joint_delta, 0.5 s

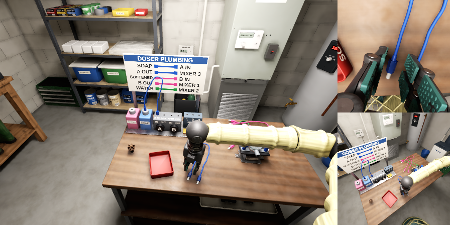R joints 69 58 96 130 74 88 107, 543 -196 54, 0 0 -100, -58 -81 0, 30. Torso joints 731. Camera 135 -15 731, 76 -13 -63, -17 -98 0

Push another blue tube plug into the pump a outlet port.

R476496490488470483498499 T499
